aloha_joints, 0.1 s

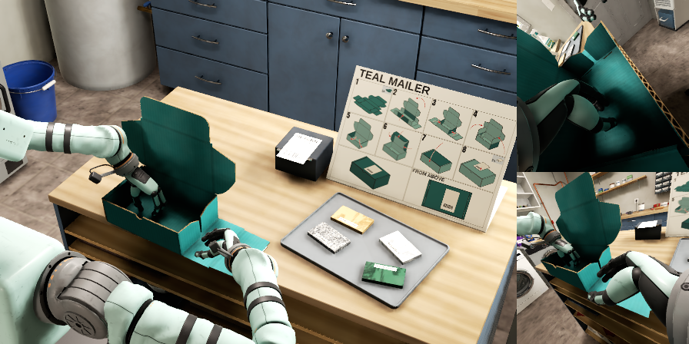R joints 13 76 -24 120 124 -27 22, 412 -201 82, -12 85 -51, 99 16 3, 30, tips 13 18 105, 18 60 106, 3 60 106. L joints 77 41 -74 84 111 -58 -11, 517 32 15, -2 5 -100, -20 98 5, 24, tips 13 -21 105, 18 -57 105, 3 -58 105. Torso joints 258. Base. Camera -512 -867 1178, 68 39 -62, 48 -88 -2
[1.336, 0.716, -1.294, 1.467, 1.934, -1.011, -0.195, 0.30, 0.013, -0.021, 0.105, 0.018, -0.057, 0.105, 0.003, -0.058, 0.105, 0.220, 1.324, -0.421, 2.086, 2.161, -0.470, 0.385, 0.37, 0.013, 0.018, 0.105, 0.018, 0.060, 0.106, 0.003, 0.060, 0.106, 0.258, 0.000, 0.000, 0.000]

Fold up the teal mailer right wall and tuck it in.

[1.333, 0.704, -1.307, 1.454, 1.919, -1.012, -0.192, 0.39, 0.013, -0.021, 0.104, 0.019, -0.071, 0.107, 0.004, -0.059, 0.106, -0.136, 1.239, -0.268, 2.161, 2.216, -0.328, 0.285, 0.60, 0.013, 0.007, 0.105, 0.018, 0.072, 0.106, 0.003, 0.072, 0.106, 0.257, 0.000, 0.000, 0.001]
